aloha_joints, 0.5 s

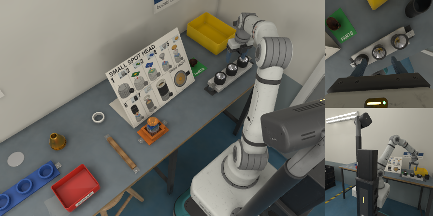R joints 43 21 98 0 60 -20, 444 -357 135, 1 0 -100, -40 -92 0, 72. Torso joints 397. Base. Camera -60 553 1120, 43 -37 -83, -65 -76 1
[0.751, 0.373, 1.707, 0.002, 1.053, -0.344, 0.66, 0.397, 0.000, 0.000, 0.000]

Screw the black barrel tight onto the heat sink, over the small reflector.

[0.843, 0.698, 1.181, 0.003, 1.253, -0.438, 0.66, 0.397, 0.000, 0.000, 0.000]
